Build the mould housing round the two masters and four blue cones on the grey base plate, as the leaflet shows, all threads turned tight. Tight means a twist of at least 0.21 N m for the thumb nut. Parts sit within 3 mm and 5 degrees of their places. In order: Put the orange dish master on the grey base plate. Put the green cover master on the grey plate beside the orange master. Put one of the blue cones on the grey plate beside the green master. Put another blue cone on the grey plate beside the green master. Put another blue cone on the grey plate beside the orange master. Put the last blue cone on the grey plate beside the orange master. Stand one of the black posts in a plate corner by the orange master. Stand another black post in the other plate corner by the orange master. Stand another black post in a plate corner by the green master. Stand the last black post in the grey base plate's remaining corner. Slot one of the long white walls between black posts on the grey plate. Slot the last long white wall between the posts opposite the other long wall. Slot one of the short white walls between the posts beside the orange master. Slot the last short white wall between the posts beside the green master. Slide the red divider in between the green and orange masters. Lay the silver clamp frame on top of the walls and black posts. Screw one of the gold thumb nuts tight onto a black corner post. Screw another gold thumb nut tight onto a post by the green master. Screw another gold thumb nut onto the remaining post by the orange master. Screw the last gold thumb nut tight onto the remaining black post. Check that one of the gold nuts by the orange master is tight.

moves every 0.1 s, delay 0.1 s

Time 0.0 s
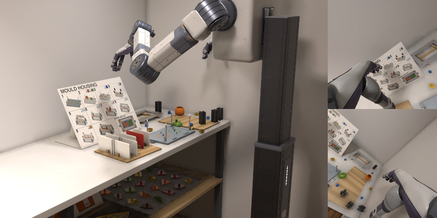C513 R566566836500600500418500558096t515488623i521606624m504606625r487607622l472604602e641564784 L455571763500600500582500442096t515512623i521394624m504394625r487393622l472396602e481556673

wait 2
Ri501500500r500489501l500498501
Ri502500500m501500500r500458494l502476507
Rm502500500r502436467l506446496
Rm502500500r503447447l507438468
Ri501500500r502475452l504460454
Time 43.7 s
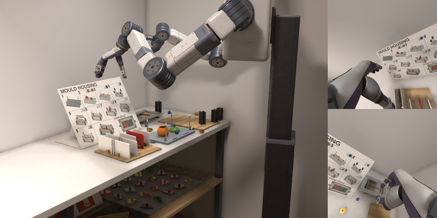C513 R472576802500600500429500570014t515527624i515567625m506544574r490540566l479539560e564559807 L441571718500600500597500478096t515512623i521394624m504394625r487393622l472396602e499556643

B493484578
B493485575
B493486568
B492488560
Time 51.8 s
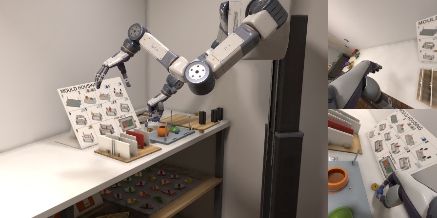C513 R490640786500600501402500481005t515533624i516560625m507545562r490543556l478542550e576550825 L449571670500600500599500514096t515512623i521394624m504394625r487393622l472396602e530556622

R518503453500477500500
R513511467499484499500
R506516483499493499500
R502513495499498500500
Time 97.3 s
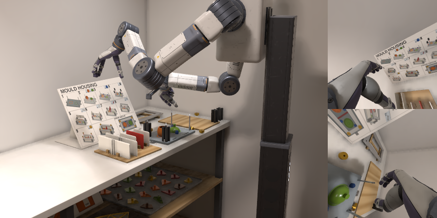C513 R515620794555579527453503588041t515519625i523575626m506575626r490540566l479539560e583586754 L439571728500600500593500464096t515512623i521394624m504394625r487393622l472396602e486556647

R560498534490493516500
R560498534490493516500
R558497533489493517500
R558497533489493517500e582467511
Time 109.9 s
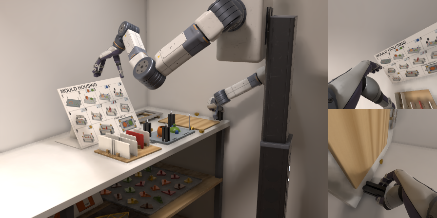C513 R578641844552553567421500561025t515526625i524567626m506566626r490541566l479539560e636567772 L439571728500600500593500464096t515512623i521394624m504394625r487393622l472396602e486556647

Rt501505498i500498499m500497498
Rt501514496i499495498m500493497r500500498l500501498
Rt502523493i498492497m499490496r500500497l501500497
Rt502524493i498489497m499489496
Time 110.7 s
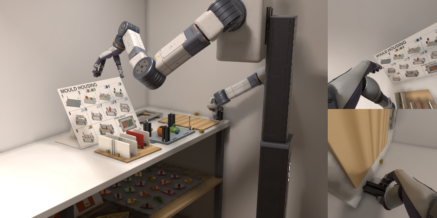C513 R578641844552553567421500561022t515528624i524566625m506565625r490541561l479539555e636567772 L439571728500600500593500464096t515512623i521394624m504394625r487393622l472396602e486556647

R499474499
R495463493t501521493r500501497l500500498
R489459484
R479465473l500501498e504499498
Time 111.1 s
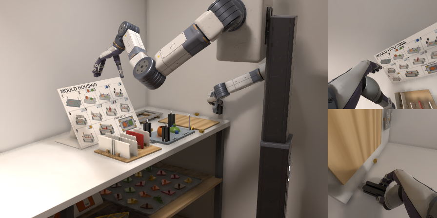C513 R576628841552553567421500561022t515528624i524566625m506565625r490541558l479540553e641563773 L439571729500600500593500464096t515512623i521394624m504394625r487393622l472396602e486556647

R472475464500499500500r499501498e494508493
R467484458e487517488
R466488457e482521484
R466491455500499499500r500501499l500501499
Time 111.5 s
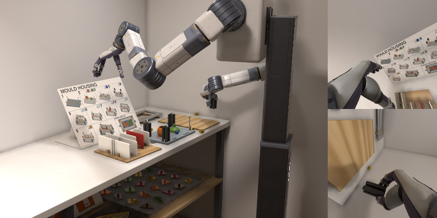C513 R563620824551553568420500560022t515528624i524566625m506565625r490542556l478541551e637568769 L439571728500600500593500464096t515512623i521394624m504394625r487393622l472396602e486556647

R467491456
R467491456500499500500
R466490456
R466491456500499500500e470519479
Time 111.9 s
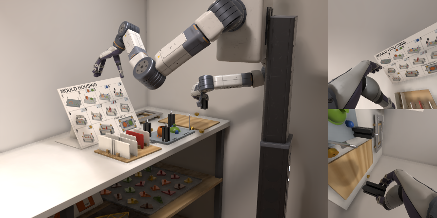C513 R549616806550553568419500559022t515528624i524566625m506565625r490543556l478542550e627577760 L439571728500600500593500464096t515512623i521394624m504394625r487393622l472396602e486556647

R465491455e468517479
R467490457500499500500
R469492460
R476499469
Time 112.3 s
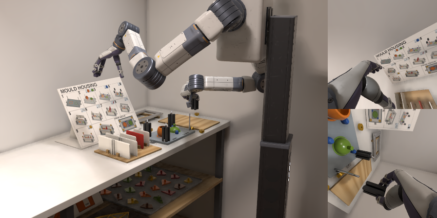C513 R535612788549553569418500558022t515528624i524566625m506565625r490543556l478542550e613584750 L439571728500600500593500464096t515512623i521394624m504394625r487393622l472396602e486556647

R485506481
R494507492
R499503498500499500500
hold
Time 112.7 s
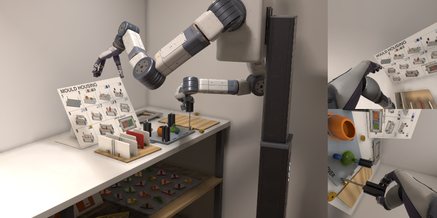C513 R531613782549553569418500558022t515528624i524566625m506565625r490543556l478542550e609585747 L439571728500600500593500464096t515512623i521394624m504394625r487393622l472396602e486556647

hold
hold
hold
R500501500
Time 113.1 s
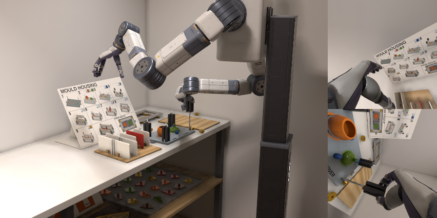C513 R531613783549553570418500557022t515528624i524566625m506565625r490543556l478542550e609585747 L439571728500600500593500464096t515512623i521394624m504394625r487393622l472396602e486556647

R500501499501499500500
R500502499501498500500
R500504499t500521493
R500505500
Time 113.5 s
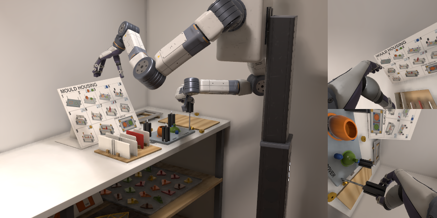C513 R531614782547552571417499556022t515528624i523565625m506565625r490543556l478542550e610585747 L439571728500600500593500464096t515512623i521394624m504394625r487393622l472396602e486556647

R500505500
R500504500e499500504
R500505500e498500508
R500504500e498500508
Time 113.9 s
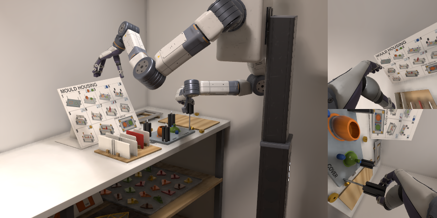C513 R531616782547552571417499556022t514528624i523565625m506565625r490543556l478542550e610585749 L439571728500600500593500464096t515512623i521394624m504394625r487393622l472396602e486556647

R500505500
R500504500
hold
hold
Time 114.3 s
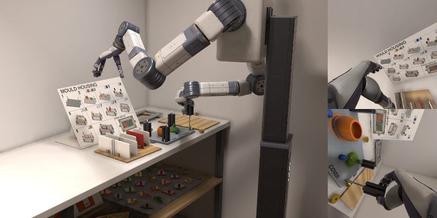C513 R531618782547552571417499556022t514528624i523565625m506565625r490543556l478542550e610585750 L439571728500600500593500464096t515512623i521394624m504394625r487393622l472396602e486556647

hold
R500511500
R501522500
R501529500
R500530500e494501505
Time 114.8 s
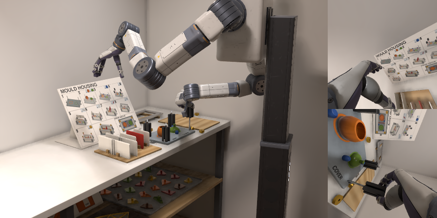C513 R531624782547552571417499556022t514528624i523565625m506565625r490543556l478542550e609585749 L439571728500600500593500464096t515512623i521394624m504394625r487393622l472396602e486556647

R500529500e491500512
R500524500e492500510
R500518500
R500512500
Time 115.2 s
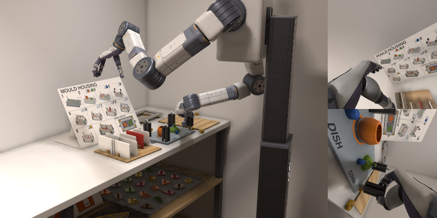C513 R531635782547552571417499556022t514528624i523565625m506565626r490543556l478542550e606585752 L439571729500600500593500464096t515512623i521394624m504394625r487393622l472396602e486556647

R500508500
R500507500
hold
hold
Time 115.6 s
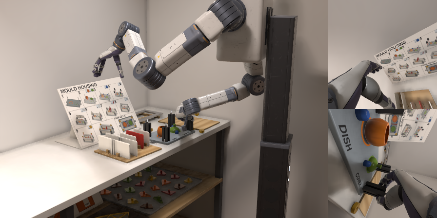C513 R531639782547552571417499556022t514528624i523565625m506565625r490543556l478542550e605585752 L439571728500600500593500464096t515512623i521394624m504394625r487393622l472396602e486556647

hold
Rt502516496i499491497m500491497
Rt500505499i500497499m500497499
Rt500499500i500501500m500501500
Rt500497500i500504500m500503500
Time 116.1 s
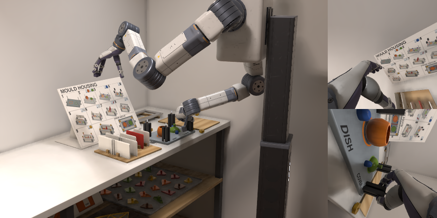C513 R531639782547552571417499556023t514527624i524565625m506565626r490543556l478542550e605585752 L439571728500600500593500464096t515512623i521394624m504394625r487393622l472396602e486556647

Rt500496500i500505500m500505500
R500499500t501494500i500507500m500508500r500499504l500499503
Ri500505500m500505500
Rt501497500i500502500r500498507l501498506
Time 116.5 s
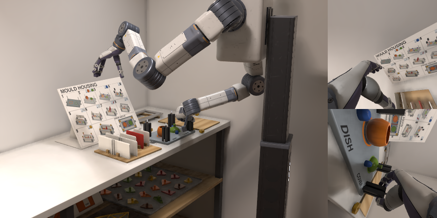C513 R531638782547552571417499556035t514522624i524572625m506572626r490542557l478541552e605585752 L439571728500600500593500464096t515512623i521394624m504394625r487393622l472396602e486556647

Rr500499504l500499503
hold
R500499500r500500502l500500502
Rr500500502
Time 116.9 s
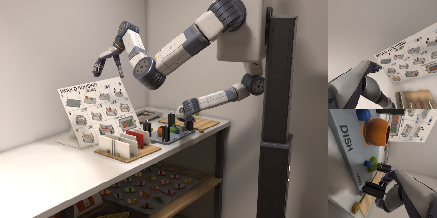C513 R531638782547552571417499556038t515520624i524573625m506573626r490541562l478540556e606585752 L439571728500600500593500464096t515512623i521394624m504394625r487393622l472396602e486556647

Rr500500502
Rr500500502l501500502
Rt500501500
R500498500 L499499499
R500486499r500500501 L494492496
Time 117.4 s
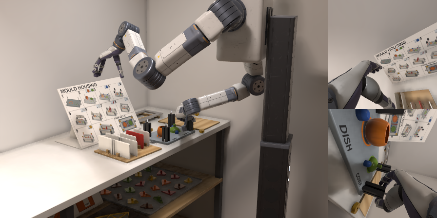C513 R531638782547552571417499556037t515521624i524573625m506573626r490541565l479540559e606585752 L439571728500600500593500464096t515512623i521394624m504394625r487393622l472396602e486556647

R498472497499499499500t500504500i500495500m500494500 L488484492500501500500e489487494
R489465487496495499500t500504500 L481474488500502500500e484481491
R478466476492490499500t500504500i500495500m500494500 L475468484500503500500
R467477463487484498500t500504500i500497500 L472465482
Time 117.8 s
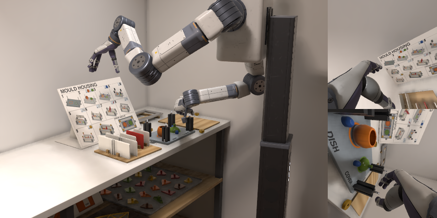C513 R527625777543556571413503550028t515524624i524568625m506568626r490541566l479540559e607585752 L432561724500600500592500462096t515512623i521394624m504394625r487393622l472396602e481549644

R460489455484481497500t500501500i500499500m500498499e479502502 L474466483500502500500
R458497452483480497500t501508498i500496499m500495498r500500499l500500499e472502508 L480474487500502500500
R457498452483479498500t500502499i500498499m500498499r500499500l500499500e468501512 L486482492
R456499451482478498500t500508498i499496499m500496499r500500498l500500499e465500510 L493491496
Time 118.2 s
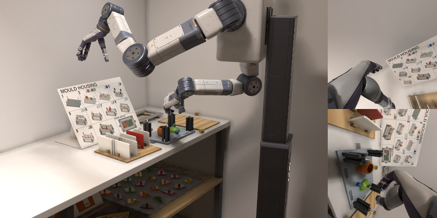C513 R509623757525571566403515521019t516530623i524564625m506563624r490540565l479539559e596586754 L423550718500600500591500459096t515512623i521394624m504394625r487393622l472396602e476542643

R456499452482479498500t500499501i500501501m500501501r500500501l500500501e464499506
R456499452482479498500t500505500i500498500m500498500r500500498l500500499e460496508
R456499452481479497500t500496502i501502501m500503501r500500501l500500501e460495505
R456499453481479497500e462494498
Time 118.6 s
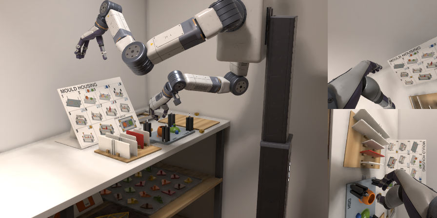C513 R490623737510585552403520486016t515532623i524564625m506563625r490540565l478539559e580585756 L422549718500600500591500460096t515512623i521394624m504394625r487393622l472396602e476541643

R455500452481479498500e462494492
R455500452481479498500i500501500
R455500453482480498500
R454499453481479498500
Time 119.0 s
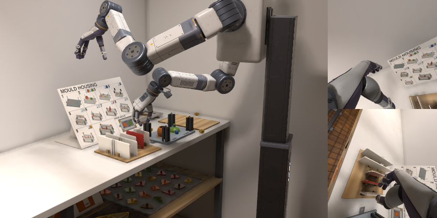C513 R472623716502595530413516453022t515528625i524566625m506565625r490540566l478539559e563582752 L423549718500600500591500460096t515512623i521394624m504394625r487393622l472396602e476541643

R455500453481479498500e451479492
R455501454481479498500e444469501
R458503458483481498500e442462501
R470510473488488498500e457468498
